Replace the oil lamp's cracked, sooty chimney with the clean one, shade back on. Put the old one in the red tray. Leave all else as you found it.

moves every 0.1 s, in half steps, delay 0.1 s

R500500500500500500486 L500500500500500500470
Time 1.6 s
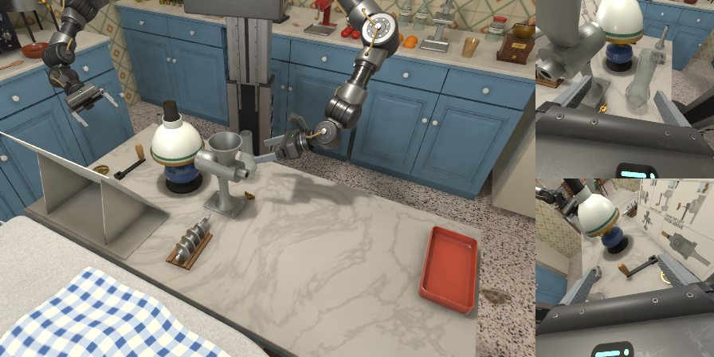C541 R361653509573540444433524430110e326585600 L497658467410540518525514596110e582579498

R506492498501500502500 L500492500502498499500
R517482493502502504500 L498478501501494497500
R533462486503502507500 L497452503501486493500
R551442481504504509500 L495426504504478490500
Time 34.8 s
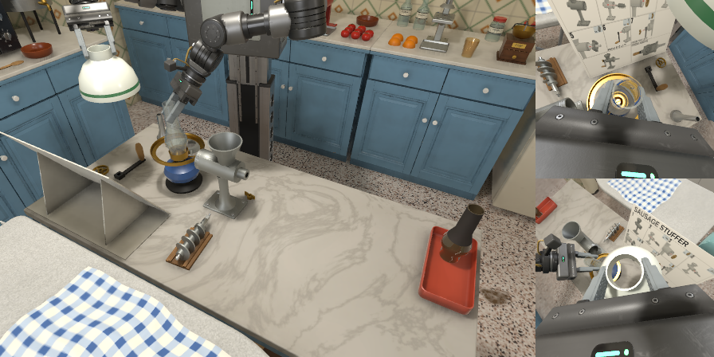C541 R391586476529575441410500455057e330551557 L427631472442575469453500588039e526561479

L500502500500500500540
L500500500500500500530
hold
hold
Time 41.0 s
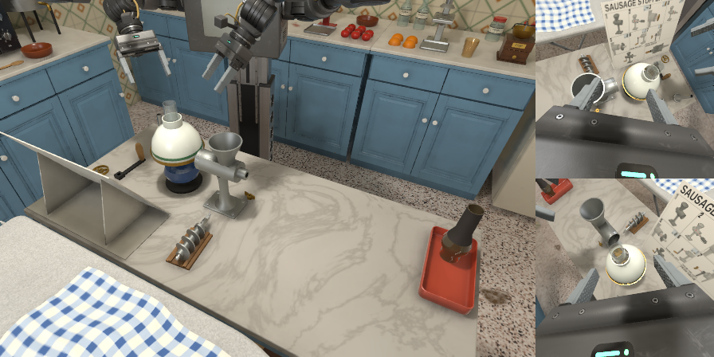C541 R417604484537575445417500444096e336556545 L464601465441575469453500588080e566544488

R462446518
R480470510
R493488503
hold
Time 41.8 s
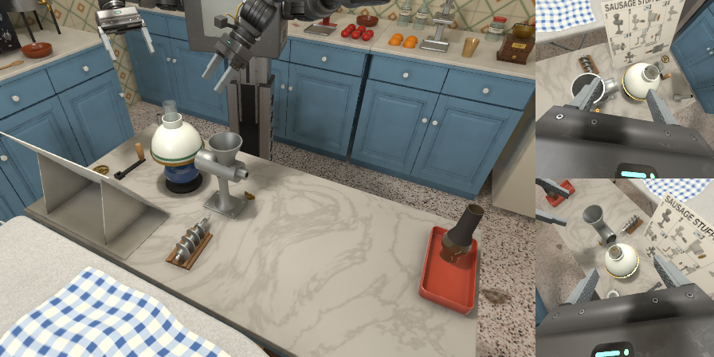C541 R409592487537575446418500443096e331551554 L464601465441575469453500588080e566544488

hold
hold
hold
hold
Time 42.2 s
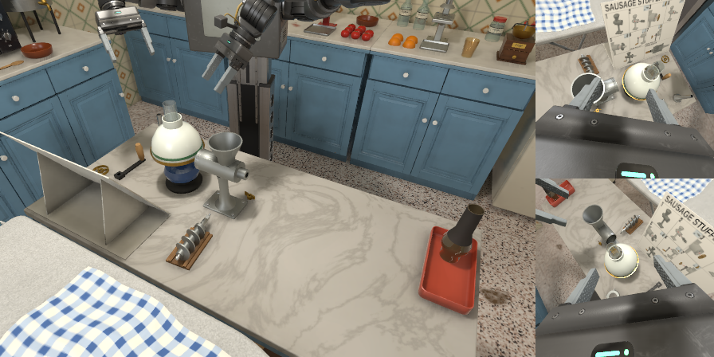C541 R409592487537575446418500443096e331551554 L464601465441575469453500588080e566544488

hold
hold
hold
hold
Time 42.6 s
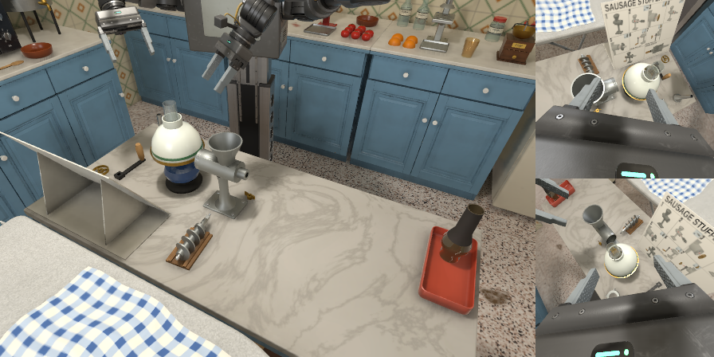C541 R409592487537575446418500443096e331551554 L464601465441575469453500588080e566544488

done
